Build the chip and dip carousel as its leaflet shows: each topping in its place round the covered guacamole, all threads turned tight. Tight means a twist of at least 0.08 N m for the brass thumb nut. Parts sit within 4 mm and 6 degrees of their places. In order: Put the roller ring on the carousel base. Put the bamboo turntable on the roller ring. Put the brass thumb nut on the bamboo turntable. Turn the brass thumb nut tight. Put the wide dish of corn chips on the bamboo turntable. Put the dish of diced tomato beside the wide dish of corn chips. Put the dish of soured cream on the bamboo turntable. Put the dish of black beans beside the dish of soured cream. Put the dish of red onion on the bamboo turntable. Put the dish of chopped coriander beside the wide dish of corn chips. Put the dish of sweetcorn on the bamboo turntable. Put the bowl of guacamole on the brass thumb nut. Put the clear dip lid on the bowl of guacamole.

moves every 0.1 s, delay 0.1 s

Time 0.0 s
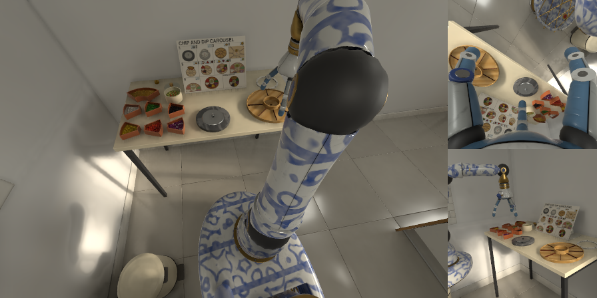C555 R549594372500600501404500473142t500418647i571541647m429541647e530534293

hold
R500497500
R500491500e500491500
R500482500e500482500
R500476500e500477500
R500474500e500478500
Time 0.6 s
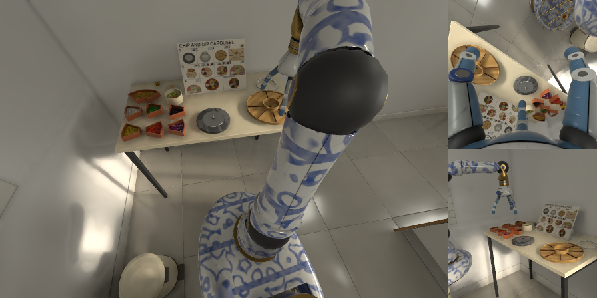C555 R549594372500600501404500473142t500418647i571541647m429541647e530535293

R500475500e500479500
R500477500e500479500
R500479500e500478500
R500484500e500478500
Re500485500
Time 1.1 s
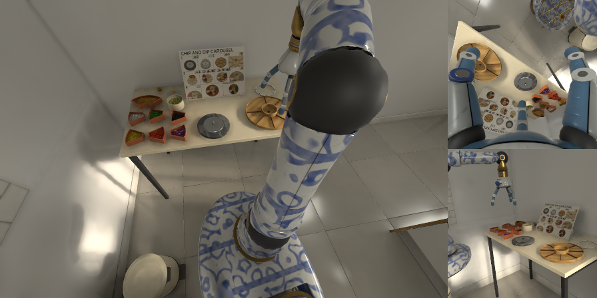C555 R549593372500600501404500473142t500418647i571541647m429541647e530535293

hold
hold
hold
hold
R501499500
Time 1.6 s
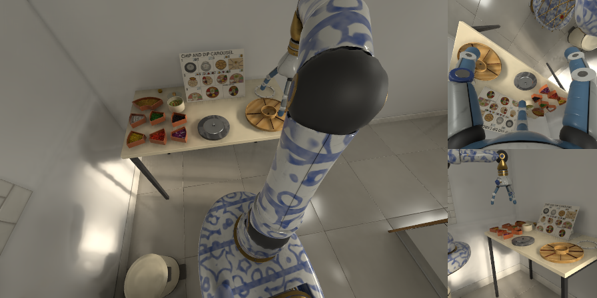C555 R549595372500600501404500473142t500418647i571541647m429541647e530534293

B502499500
B507497499
B513494497
B519491496
B524488495
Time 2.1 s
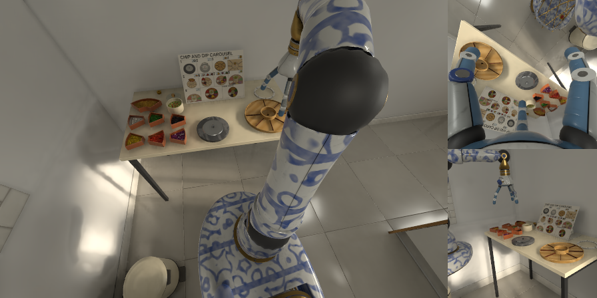C555 R549594372500600501404500473142t500418647i571541647m429541647e530534292

B528486495
B533484494
B537482493
B541481492
B544479492
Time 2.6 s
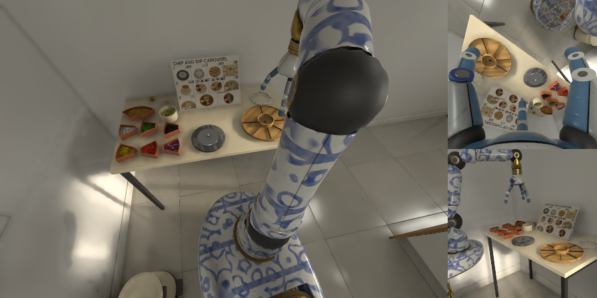C555 R549594372500600501404500473142t500418647i571541647m429541647e529534291

B546478491
B547477491
B548476490
B548476491
B548477491
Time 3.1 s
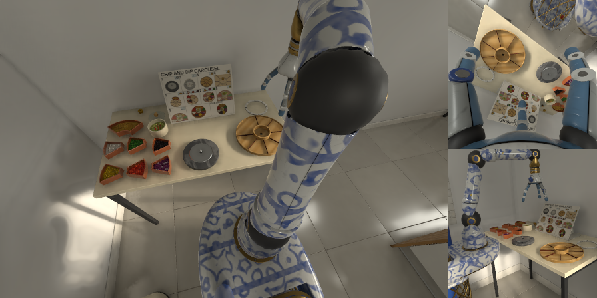C555 R549594372500600501404500473142t500418647i571541647m429541647e529534290

B547478491
B546478491
B543479492
B539481493
B535483493
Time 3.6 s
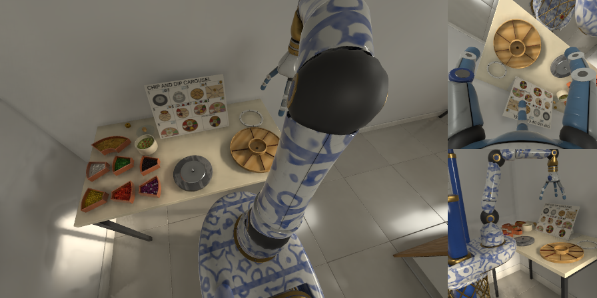C555 R549595372500600501404500473142t500418647i571541647m429541647e529534290

B531485494
B527487495
B521490496
B516493497
B510495498
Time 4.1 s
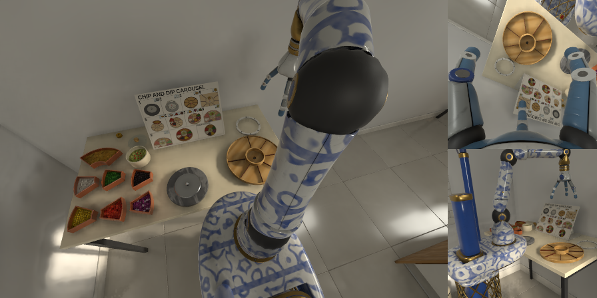C555 R549594372500600500404500473142t500418647i571541647m429541647e529534292

B505497499
hold
hold
hold
hold
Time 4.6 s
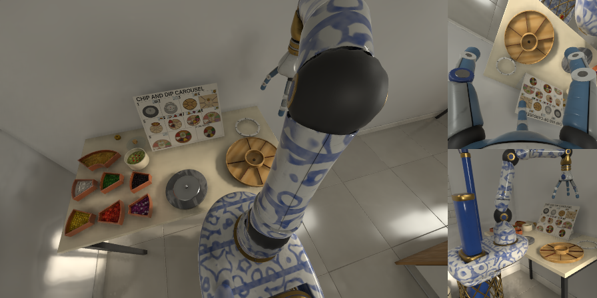C555 R549594372500600501404500473142t500418647i571541647m429541647e530534293

hold
hold
R499508506500501500500
R497518513500503500500
R495531522500504500500
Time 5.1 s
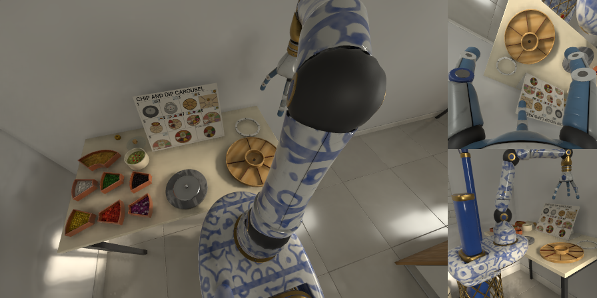C555 R549597374500600501403500475142t500418647i571541647m429541647e530534294

R494541529500506500500
R493549534500507500500
R491552536500507500500
R491553537501507500500
R492554538501508499500
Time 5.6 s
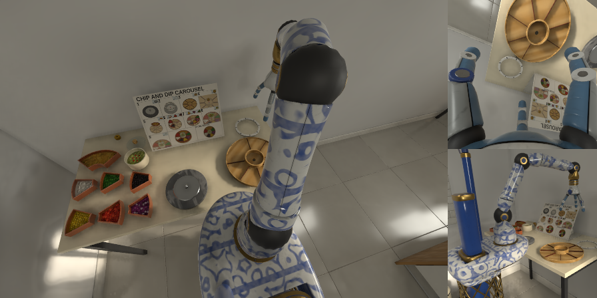C555 R545620390499600499401499486142t500418647i571541647m429541647e530540310

R492555538501508499500
R491554538501508500500
R491554537502508500500
R492554538502508500500
R492555539501508500500
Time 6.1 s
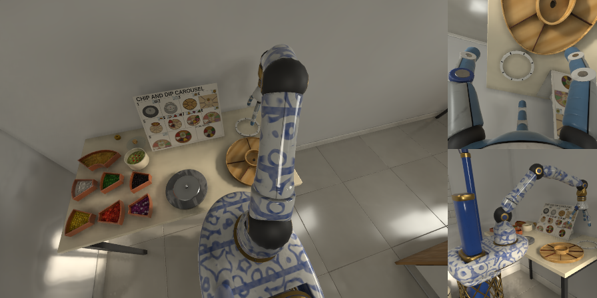C555 R541648410500600499400500500142t500418647i571541647m429541647e530555332

R492554538501507500500
R492550535502507499500
R493545531502506499500
R495534524501505500500
R496524517501504500500
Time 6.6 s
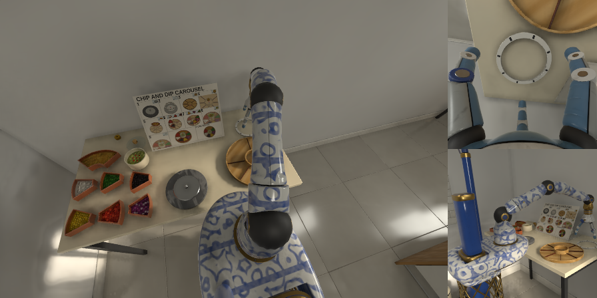C555 R537674427500600499401501512142t500418647i571541647m429541647e529581350

R498511509
R499504503
hold
hold
Rt500492496i506504497m494504497
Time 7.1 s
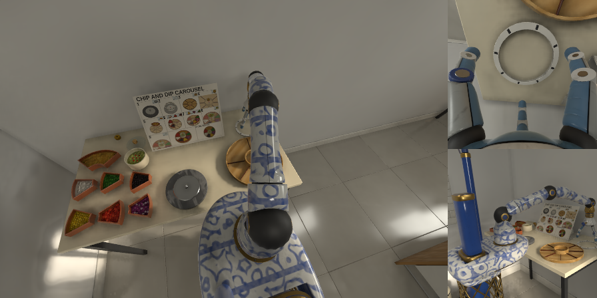C555 R537678431500600500401500515142t500418647i571541647m429541647e529590354

Rt500488494i510506494m490506494
hold
hold
hold
hold
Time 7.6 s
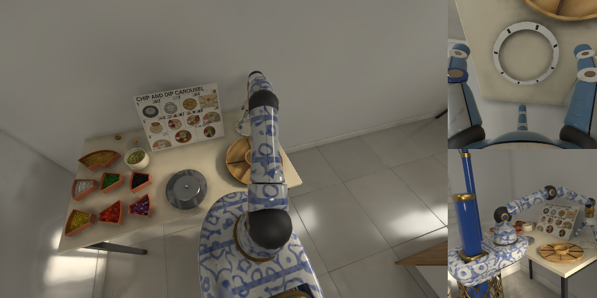C555 R537678431500600500401500515142t500406641i580547641m420546641e529590354

hold
hold
hold
R498511498
R496523496
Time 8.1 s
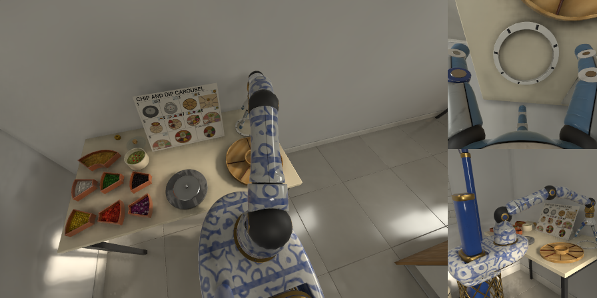C555 R536680430500600500401500515142t500406641i581547641m419547641e529590354

R495531496
R497531498501500501500
R499525499
R500516499
R500508499
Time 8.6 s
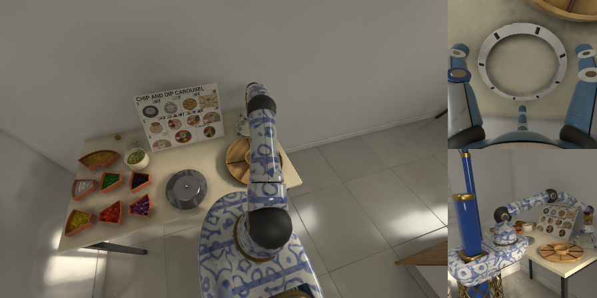C555 R535693429499600500401499515142t500406641i581547641m419547641e529595355

hold
hold
hold
hold
Rt500496497i494497504m506497504
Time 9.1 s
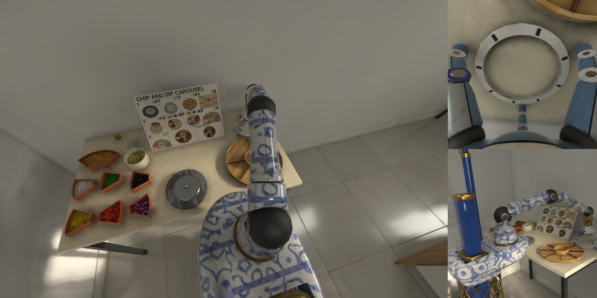C555 R535694429499600501401499515142t500406641i581547641m419547641e529596355

Rt500510505i490494506m510494506
Rt500512506
hold
Ri494496503m506496503
Rt500505502i493495503m507496503
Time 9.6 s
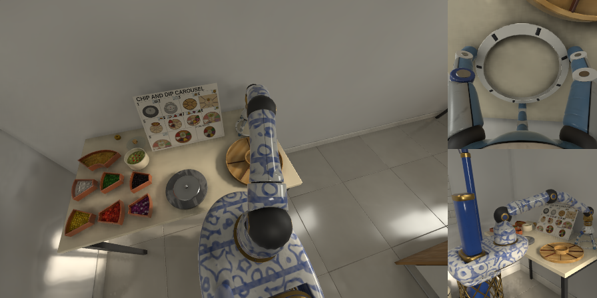C555 R535694429499600501401499515142t500416645i573542646m427542646e529596355

Ri491494504m509494504
R500501500t500506502i489493504m510494504
Rt500508502i488493504m511493504
Rt500510503i487493505m512493505
hold
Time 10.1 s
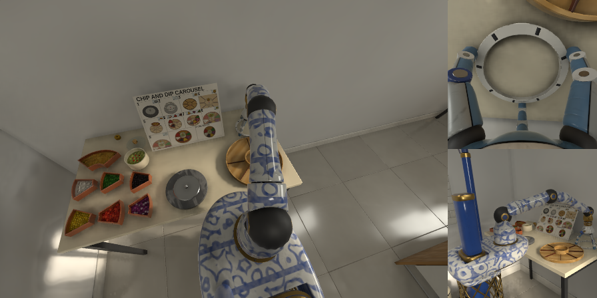C555 R535694429499600501401499515142t500416645i572541646m428541646e529596356

R500501500
R500499500
R499490500
R498478497
R490464487e489464489
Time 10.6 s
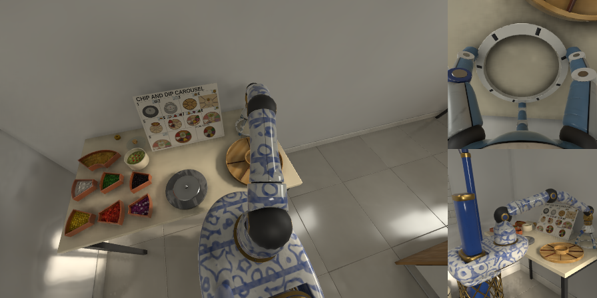C555 R535691429499600501401499515142t500417646i572541646m428541647e529595355

R480458476
R468469462500501499500
R460485451499502500500
R456495445499502500500
R455498444499502500500
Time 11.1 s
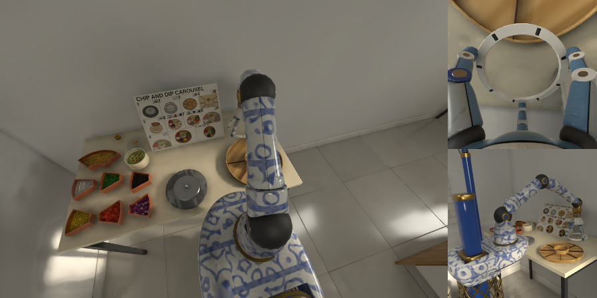C555 R520677412500600501401499517142t500417646i572541646m428541647e520571345

R455499444
R455500445498502500500
R455500445
R454500445499502500500
R454500444
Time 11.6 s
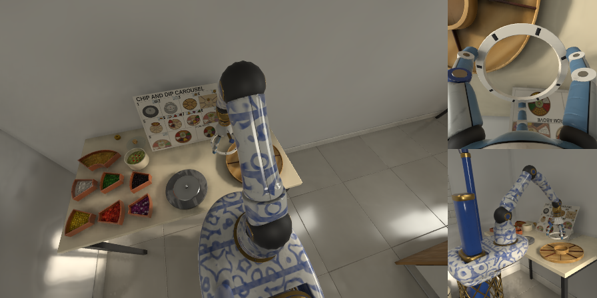C555 R497677383500600501402500520142t500417646i572541646m428541647e508556330

R455500445499502500500
R456500445e475489470
R456500446499502500500
R455500446
R456500447499502500500
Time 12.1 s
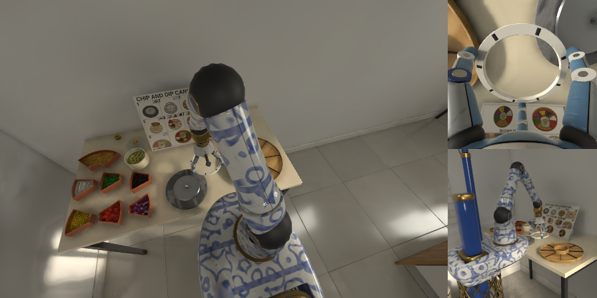C555 R471677352500600501403500523142t500417646i572541646m428541647e493548311

R458500449
R461499453500501500500
R471499464500501500500
R480499476
R490500489
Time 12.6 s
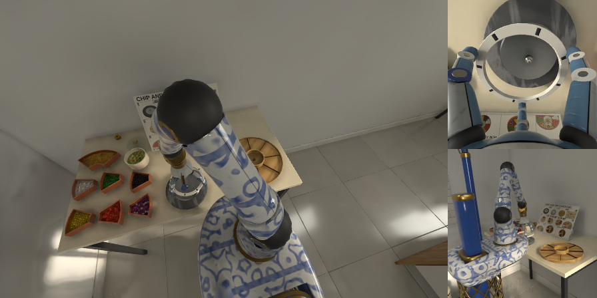C555 R454677332501600501403501526142t500417646i572541646m428541647e486547300

hold
R500500500
hold
R500501500
R500510498500500501500
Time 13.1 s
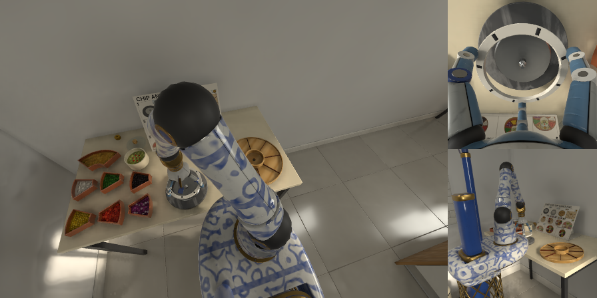C555 R452677330501600501403500526142t500417646i572541646m428541647e485547298

R501519496
R501522496500500501500
R500519498
R501515499
R501512500
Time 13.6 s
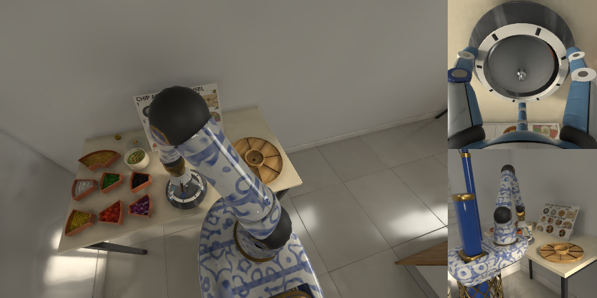C555 R453687329500600501403499526142t500417646i572541646m428541647e480551302

R500506500
hold
hold
R500500500
Rt500492496i506504497m494504497
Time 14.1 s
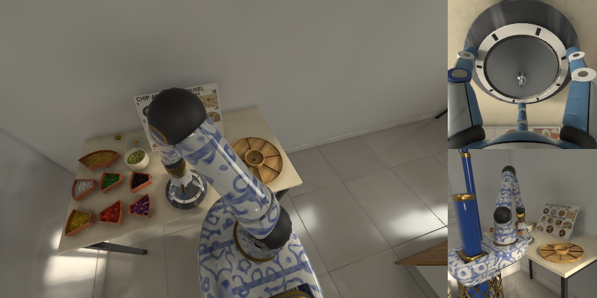C555 R453689329499600501403499526142t500417646i572541646m428541647e479553304

Rt500485491i515509490m485509490
Rt500479487i519511487m482511487
Rt500490494i513507490m487508490
Rt500501501i501500499m499501499
Rt500508505i494497504m505497504
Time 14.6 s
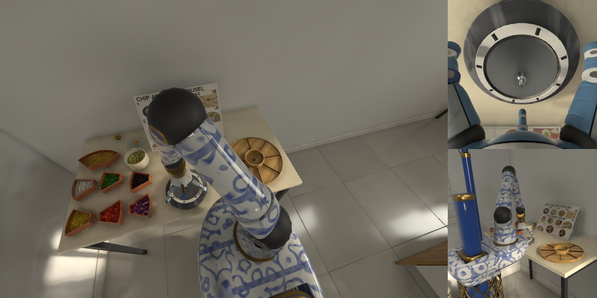C555 R453689329499600501403499526142t500399635i588551635m412551636e479553304

Rt500506505i494496505m507496505
hold
Rt500501501
hold
hold
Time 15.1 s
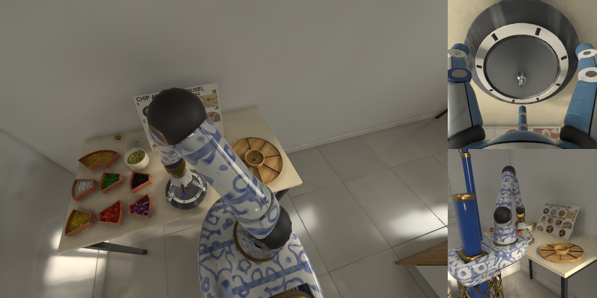C555 R453689329499600501403499526142t500406641i582547640m419547640e479553304

R501490500t500517506i484491506m515491506
R504480502500499500500t500523506i480489506m520488506
R517473507500496500500t500521505i481489505m519489505
R533473515500493500500i488493501m512493501
R547482522499489500500t500505500i495497500
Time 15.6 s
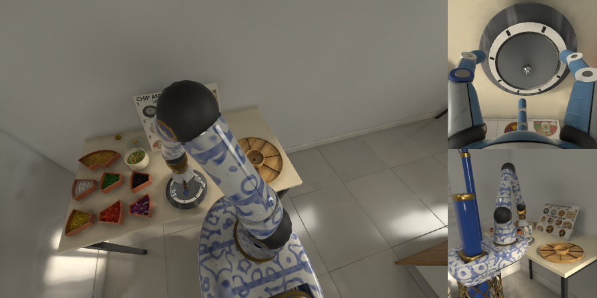C555 R457681331499600501402499522128t500428647i562536646m438536646e485548302

R555493525499487499500i497498500m503498500
R558499527500487499500t500502499e528496517
R559500528500486499500t500500502i488493502m512493502e529497516
R559500527500486499500t500496500i499500500m500500501e530499517
R560500528500486499500t500501500i501501500m499501500
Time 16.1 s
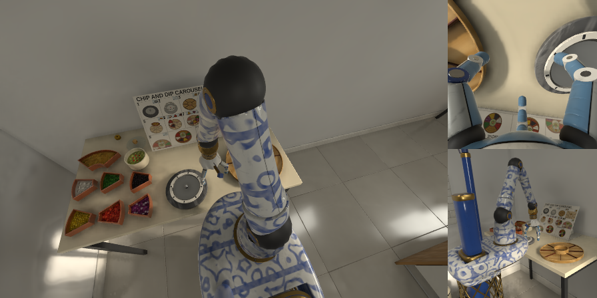C555 R486677344499600500400499498112t500432647i554531647m446531647e502543309

R559500527500486499500
R559500527500486499500
R559500528500486499500
R559500527500487499500
R555500526500488499500
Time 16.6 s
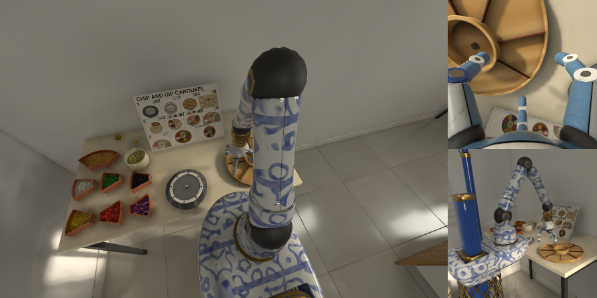C555 R517677359499600500404499473117t500433647i557533647m443533647e521544317

R549500523500488499500
R537499517501491499500
R525499511501494500500
R512499506
R504500502
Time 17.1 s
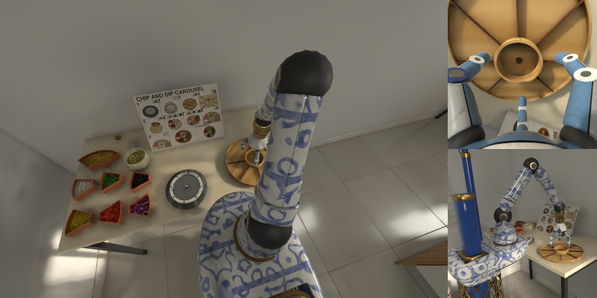C555 R538677368500600500409500458117t500433647i558533647m442533647e534547322

R500500500500500499500
hold
R500500500
R500502500
R501509501
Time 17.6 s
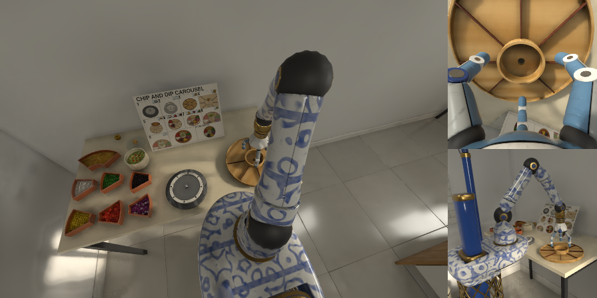C555 R538677368500600500410500457117t500433647i558533647m442533647e534547322

R502516502500501500500
R502520502
R501520501
R500516500
R500512500
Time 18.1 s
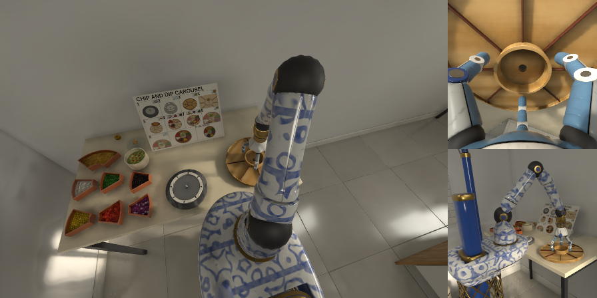C555 R539686369500600500409500458117t500433647i558533647m442533647e535552328

R500507499
hold
hold
hold
Rt500506500i496497500m505497500
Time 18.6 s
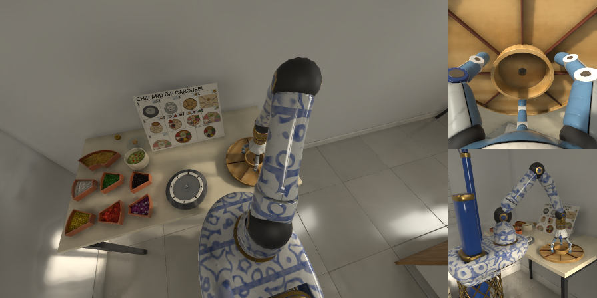C555 R539689369500600500409500458117t500433647i558533647m442533647e536554330

Rt500511500i491495500m509494500
Rt500511500i490494500m510494500
Rt500508500i491495500m509495500
Rt500499500i496498500m500501500
Rt500506500i484491499m517490499
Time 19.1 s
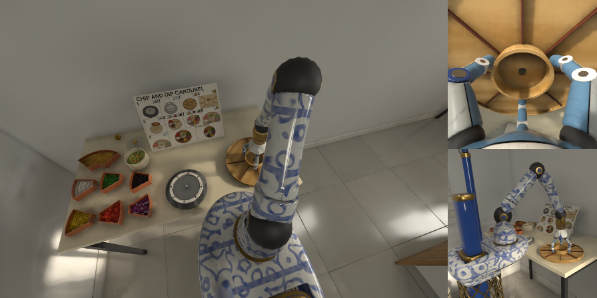C555 R539689369500600500409500458099t500443647i550529647m450529647e536554330

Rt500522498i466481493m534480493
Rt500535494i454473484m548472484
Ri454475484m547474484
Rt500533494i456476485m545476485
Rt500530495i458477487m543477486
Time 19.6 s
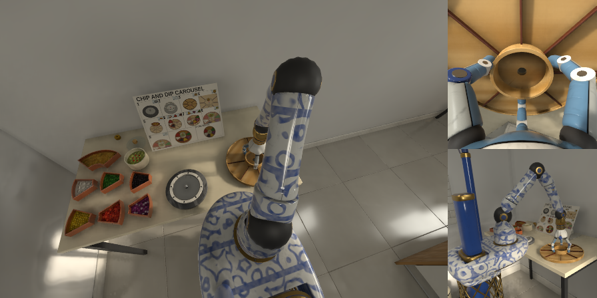C555 R538689368500600500409500458095t500444647i548526647m452526647e536554330

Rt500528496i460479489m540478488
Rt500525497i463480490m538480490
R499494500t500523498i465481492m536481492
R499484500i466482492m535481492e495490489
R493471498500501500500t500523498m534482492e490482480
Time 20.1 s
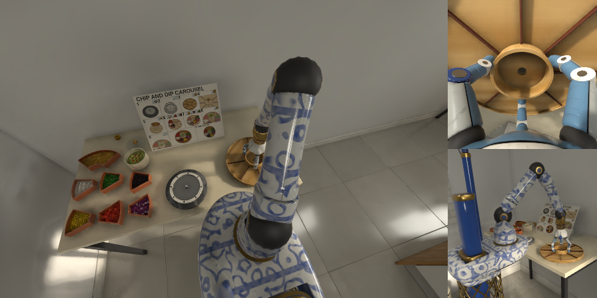C555 R538688368500600500409500458095t500443647i548526647m452527647e535554329

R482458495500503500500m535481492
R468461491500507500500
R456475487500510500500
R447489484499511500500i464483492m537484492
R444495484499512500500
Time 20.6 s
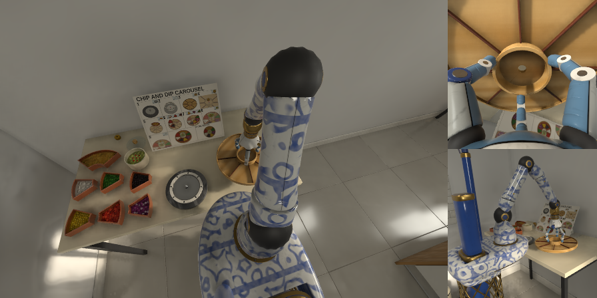C555 R523673364501600500405501469095t500444647i549526647m450525647e527544317

R444498482500512500500
R446498481500512500500
R447498478500512501500
R447498477500512501500i465484492m537485492
R448498474500511500500
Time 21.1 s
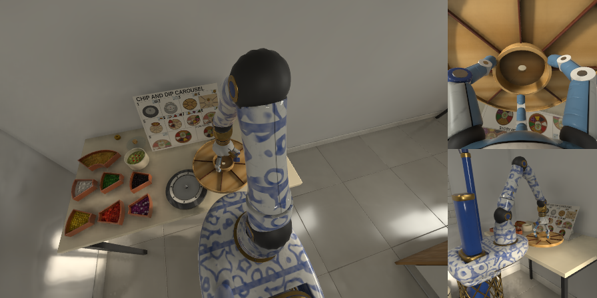C555 R495672354501600500400501490095t500444647i549526647m451525647e512542312

R449499472500511500500
R450498470500512501500e474502484
R452498469500512501500
R453498469500512500500m537486492
R454498469500511500500
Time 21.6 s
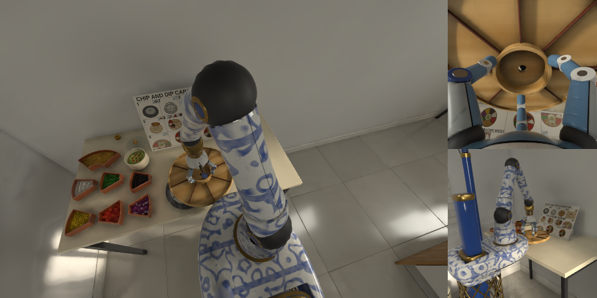C555 R468672339501600500401501512095t500444647i549526647m451525647e498542304

R461498474500509501500
R472498480500507501500
R484498488i464485492
R493498495499502501500
hold
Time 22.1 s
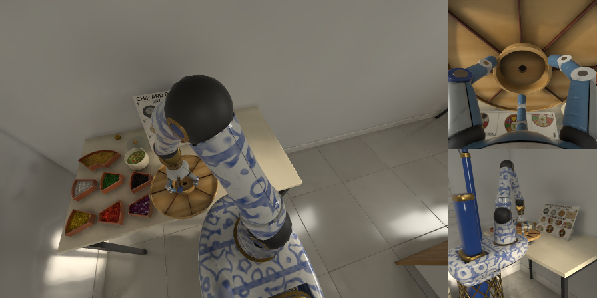C555 R453672328501600500403501524095t500445647i549526646m451526647e490544298

R501498501500500500500
hold
hold
R501504500500502500500
R501510500501504500500
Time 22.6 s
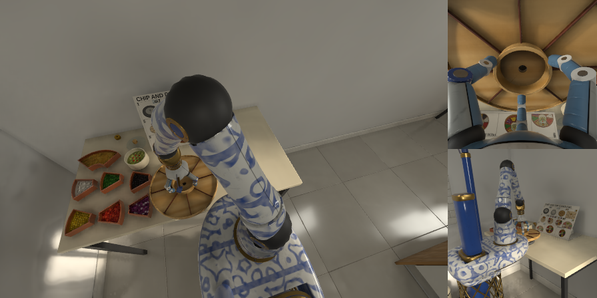C555 R452673328501600499403501525095t500445647i549526646m451526647e489544298

R501511499t500520498i463485493m537486492
R501508500
R501506500
R500505500t500521498i461485492m538486492
Ri461484491m539485491
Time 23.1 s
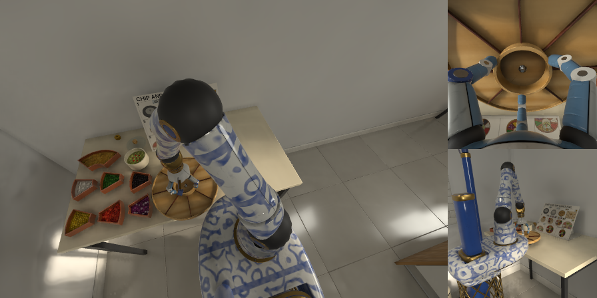C555 R453679328501600500404501528095t500445647i549526647m451527647e486547300

R500499500
hold
hold
Rt500496500i486495500m512496500
Rt500483499i514508499m486508499
